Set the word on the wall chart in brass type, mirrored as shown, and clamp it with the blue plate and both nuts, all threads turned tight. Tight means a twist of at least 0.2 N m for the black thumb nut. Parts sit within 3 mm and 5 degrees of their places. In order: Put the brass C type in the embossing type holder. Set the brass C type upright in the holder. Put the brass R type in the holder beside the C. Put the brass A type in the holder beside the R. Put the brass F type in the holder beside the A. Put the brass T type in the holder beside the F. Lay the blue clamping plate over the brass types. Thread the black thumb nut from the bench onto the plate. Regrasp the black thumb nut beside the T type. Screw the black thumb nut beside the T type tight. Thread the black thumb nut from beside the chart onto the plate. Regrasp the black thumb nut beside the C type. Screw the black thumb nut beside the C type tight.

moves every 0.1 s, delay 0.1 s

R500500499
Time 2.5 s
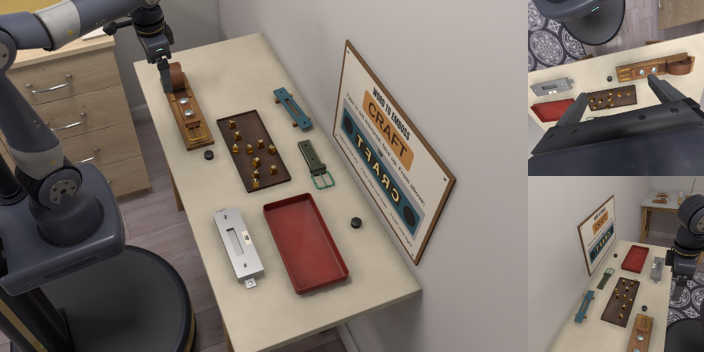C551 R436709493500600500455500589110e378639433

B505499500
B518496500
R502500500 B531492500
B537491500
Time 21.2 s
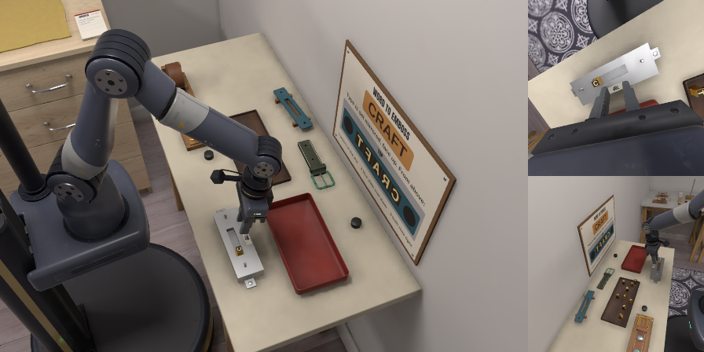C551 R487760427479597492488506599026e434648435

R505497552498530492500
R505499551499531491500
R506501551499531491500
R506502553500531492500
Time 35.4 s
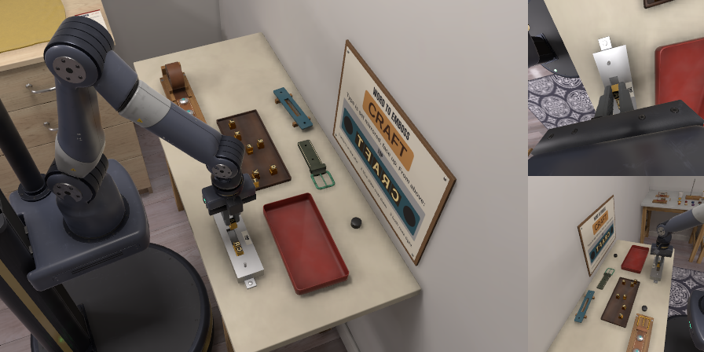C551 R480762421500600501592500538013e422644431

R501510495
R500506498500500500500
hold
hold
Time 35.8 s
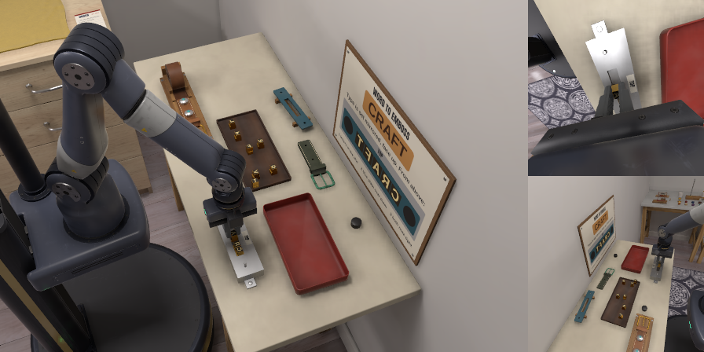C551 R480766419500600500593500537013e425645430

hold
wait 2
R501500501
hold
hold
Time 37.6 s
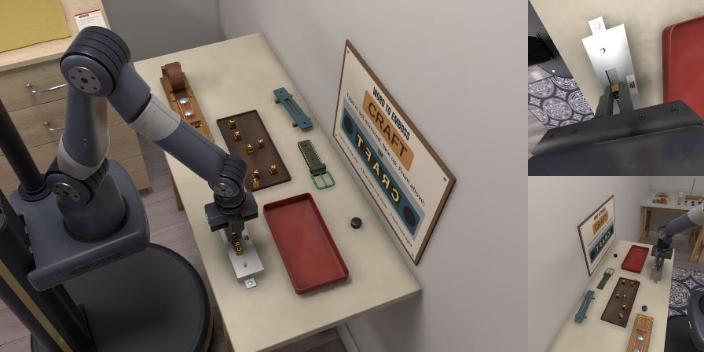C551 R481769419500600500593500537013e427646429

R500503500
hold
hold
R499500500
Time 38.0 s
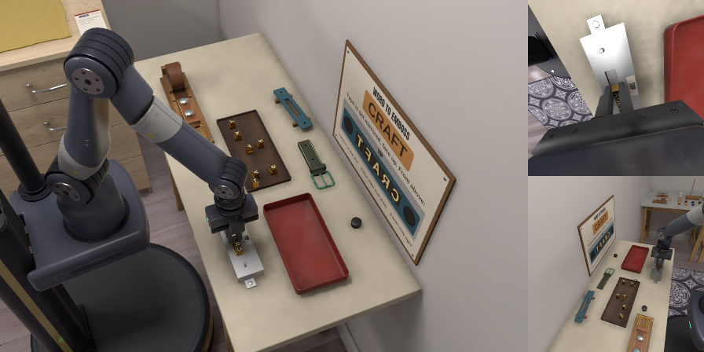C551 R481770418500600500593500537013e428646429

hold
R499500500500500500510
R500500500500500500509
hold
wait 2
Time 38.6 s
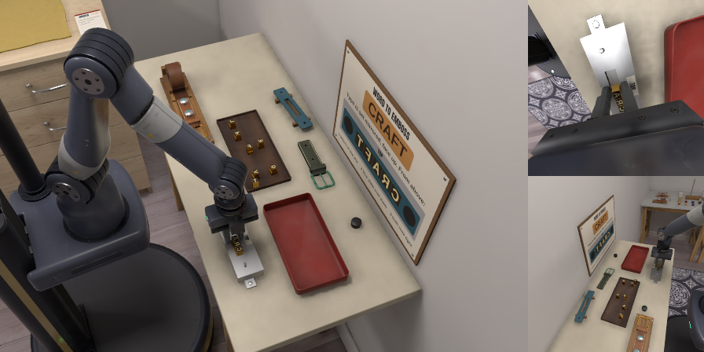C551 R481771418500600500593500537022e428646429

hold
R499489501
R500479505500498500504
R501476520500490500500
R503481536500481500500
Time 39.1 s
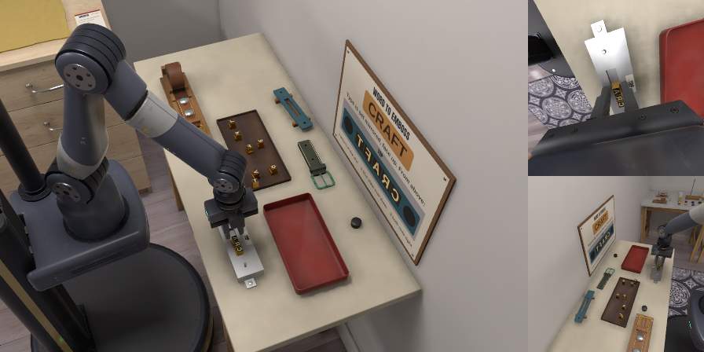C551 R481764422500600500591500542026e423644432

R504487545500474500500
R504493548500470500500
R503496547500468500500
R503497544501467500500
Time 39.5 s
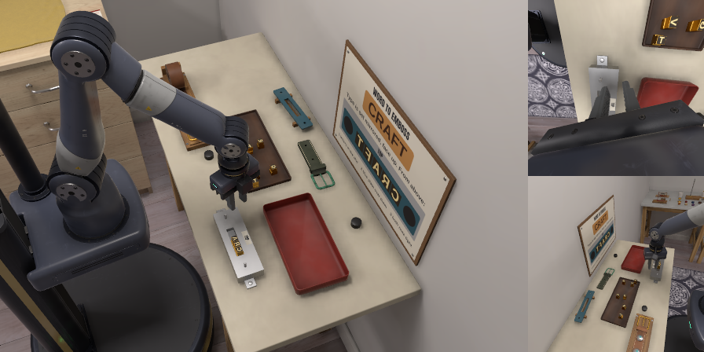C551 R483760440500600499569500572026e421643437

R503498542501467500500
R503499541500467500500
R503500541500467500500
R504501542501467500500
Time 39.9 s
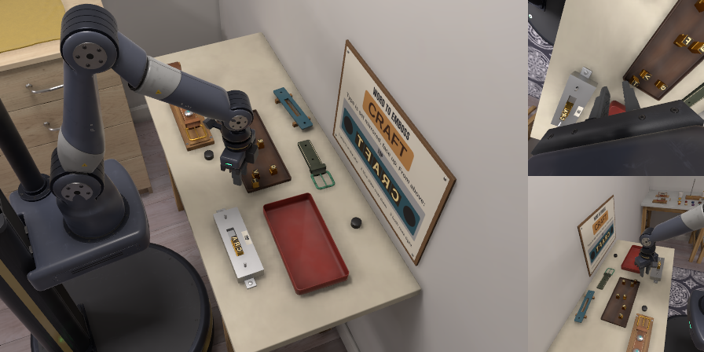C551 R484759458500600499527501596026e422644443

R504503544501467501500
R504504547500468501500
R503505548500471500500
R503505546501475500500
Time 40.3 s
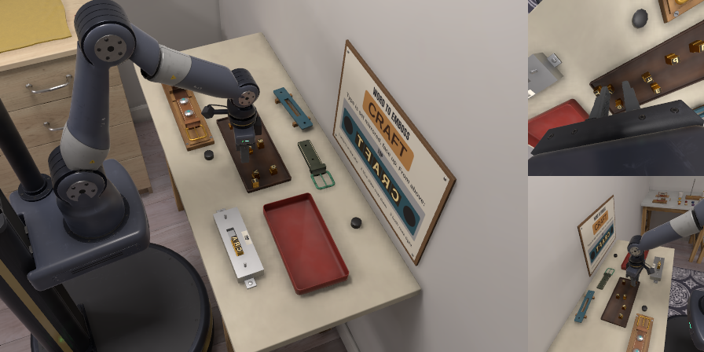C551 R486761478500600499479501598026e427646450

R503506536501483500500
R502507524501491500500
R501507512
R500507504
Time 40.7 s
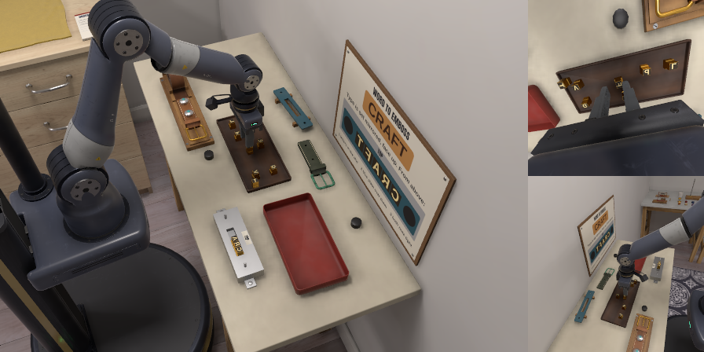C551 R487764492500600500458500591026e431650458

hold
R500502499
hold
hold
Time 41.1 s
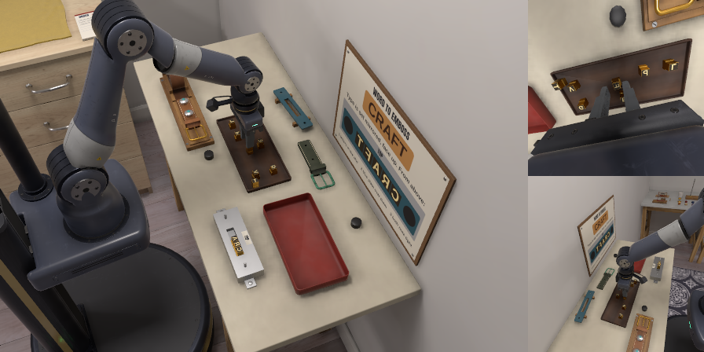C551 R487766492500600500458500591026e432651459

hold
hold
hold
R499499498
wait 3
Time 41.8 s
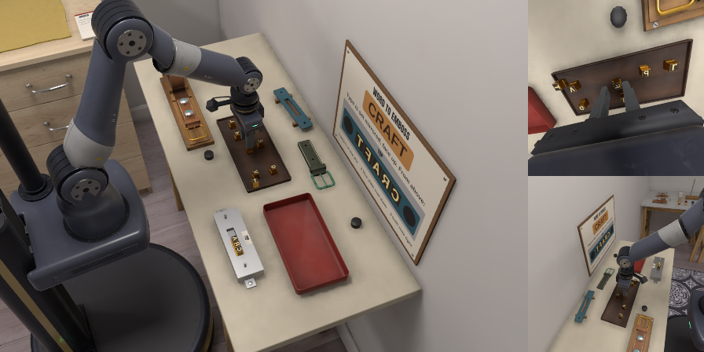C551 R486765492500600500458500591026e432651459

R500508500
R500516500
R499517499
R499512499
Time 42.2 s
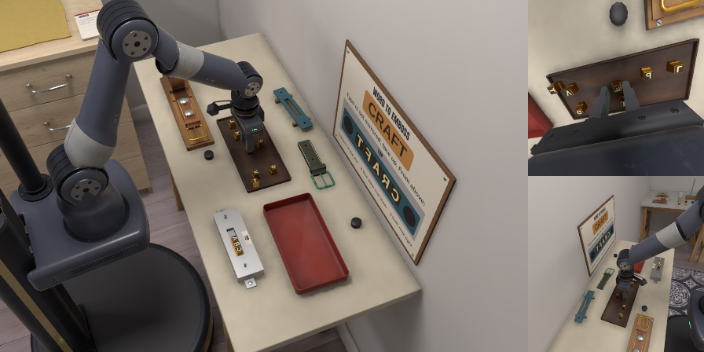C551 R486771492499600500458500591026e435652461

R500507499
R500504499
hold
hold
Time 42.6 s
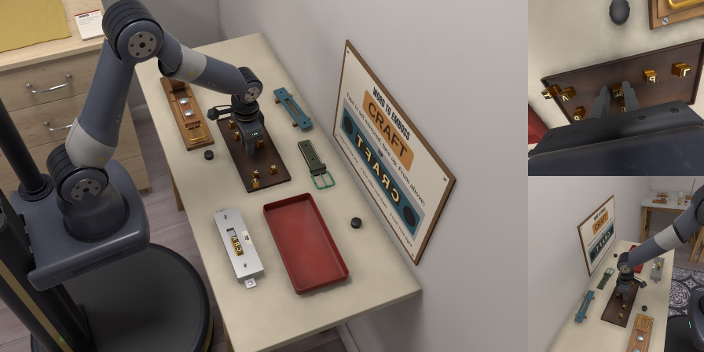C551 R486773492500600500458500591026e436653461

R500499500500500500481
hold
hold
hold
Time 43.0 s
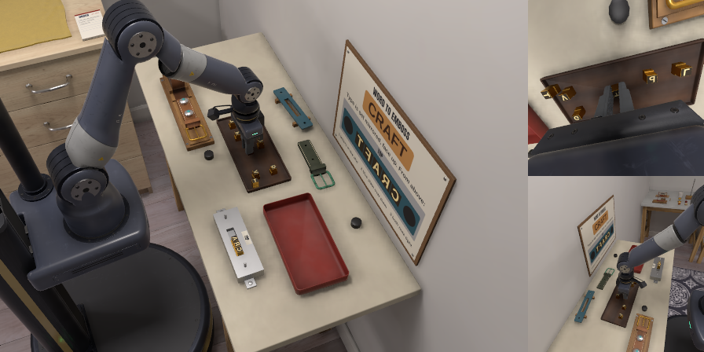C551 R487773492499600500458500591013e436653461

hold
hold
R499488499
R499477497500501499500
R497470484500508499500
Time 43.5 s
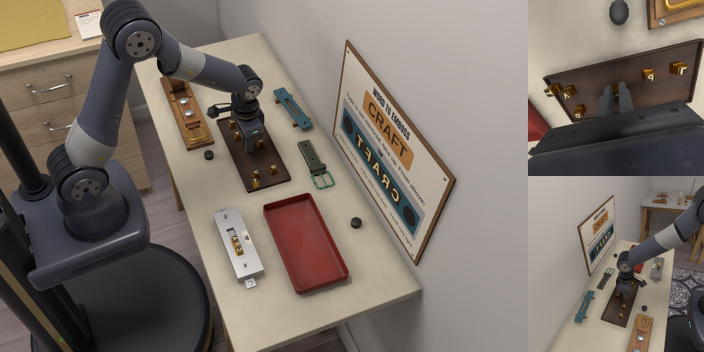C551 R486768492500600500458500591013e433651460

R496470468500517500500
R495478457500526501500
R494489452500531501500
R493494453500533500500
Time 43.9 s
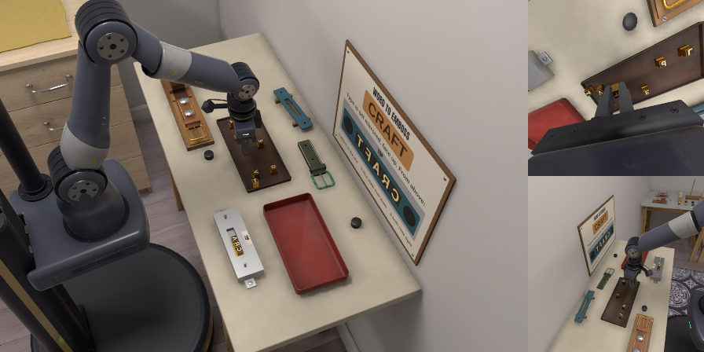C551 R485759475500600500492500600013e425646450

R493495454500534500500
R494497457499534500500
R495499458499534500500
R495500458499534500500
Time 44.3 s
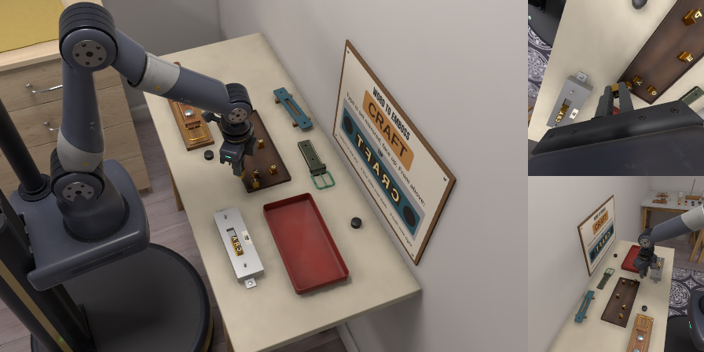C551 R482758456500600500542500591013e420643442

R495501456500534500500
R494503455500534500500
R494504452499533500500
R494507452499530500500
